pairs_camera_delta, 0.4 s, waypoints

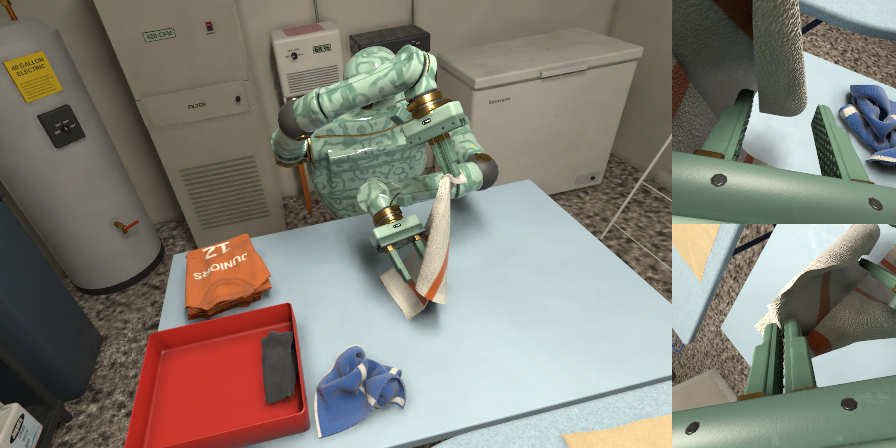R 225 -101 809, 38 92 6, -72 25 64, 4. L 177 102 900, 40 81 -42, -91 32 -25, 49. Base. Camera 1584, -12 -79 -60

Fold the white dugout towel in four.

R: position x=+0 y=+0 z=+0 rotation rx=+0.0 ry=+0.1 rz=+0.0 grip=-4 | L: position x=+1 y=+1 z=-2 rotation rx=+0.0 ry=-0.4 rz=-0.3 | base forward=+0 left=+0 turn_left=+0.0
